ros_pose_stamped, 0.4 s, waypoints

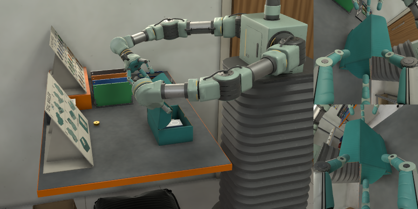R 552 -137 212, -38 78 -50, 40 -35 -85, 86, tips 0 -51 146, 44 25 147, -44 26 147. L 552 110 213, -39 -77 -50, -40 -35 85, 85, tips 0 51 147, 44 -25 147, -44 -25 147. Base. Camera 901 1633 887, -20 -89 -40, -97 23 -3
right_pose: {position: {x: 0.5525, y: -0.1365, z: 0.2120}, orientation: {x: -0.820, y: -0.281, z: 0.064, w: 0.494}}
right_gripper: {position: 0.0858}
right_thumb: {thumb_x: 0.0000, thumb_y: -0.0512, thumb_z: 0.1464}
right_index: {index_x: 0.0436, index_y: 0.0254, index_z: 0.1469}
right_middle: {middle_x: -0.0441, middle_y: 0.0258, middle_z: 0.1469}
left_pose: {position: {x: 0.5524, y: 0.1097, z: 0.2126}, orientation: {x: 0.820, y: -0.284, z: -0.065, w: 0.493}}
left_gripper: {position: 0.0850}
left_thumb: {thumb_x: 0.0000, thumb_y: 0.0508, thumb_z: 0.1467}
left_index: {index_x: 0.0437, index_y: -0.0252, index_z: 0.1468}
left_middle: {middle_x: -0.0435, middle_y: -0.0250, middle_z: 0.1468}
base: {forward: 0.0000, left: 0.0000, turn_left: 0.000}

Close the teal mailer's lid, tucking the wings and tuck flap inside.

right_pose: {position: {x: 0.5290, y: -0.1072, z: 0.2116}, orientation: {x: -0.797, y: -0.286, z: 0.051, w: 0.529}}
right_gripper: {position: 0.0860}
right_thumb: {thumb_x: 0.0000, thumb_y: -0.0507, thumb_z: 0.1472}
right_index: {index_x: 0.0438, index_y: 0.0257, index_z: 0.1469}
right_middle: {middle_x: -0.0443, middle_y: 0.0260, middle_z: 0.1470}
left_pose: {position: {x: 0.5293, y: 0.0805, z: 0.2117}, orientation: {x: 0.798, y: -0.283, z: -0.053, w: 0.530}}
left_gripper: {position: 0.0854}
left_thumb: {thumb_x: 0.0000, thumb_y: 0.0516, thumb_z: 0.1461}
left_index: {index_x: 0.0439, index_y: -0.0255, index_z: 0.1468}
left_middle: {middle_x: -0.0438, middle_y: -0.0253, middle_z: 0.1468}
